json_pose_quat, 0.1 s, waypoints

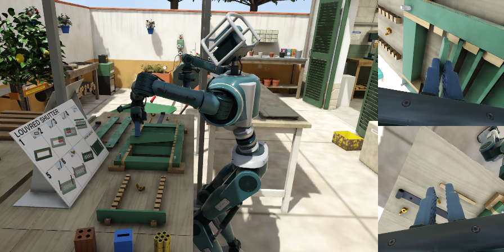R 376 -379 187, 0 0 -100, -87 50 0, 16. L 440 209 90, -27 59 -76, 20 -74 -65, 7. Base. Camera -117 1287 569, 25 -91 -34, -96 -28 3
{"right": {"position": [0.376, -0.379, 0.187], "rotation": [0.000, 0.499, -0.866, -0.001], "gripper": 0.016}, "left": {"position": [0.440, 0.209, 0.090], "rotation": [0.334, -0.927, -0.141, 0.093], "gripper": 0.007}, "base": [0.000, 0.000, 0.000]}

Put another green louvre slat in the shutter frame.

{"right": {"position": [0.377, -0.378, 0.187], "rotation": [0.001, 0.499, -0.867, -0.003]}, "left": {"position": [0.439, 0.212, 0.086], "rotation": [0.331, -0.929, -0.141, 0.093], "gripper": 0.000}}
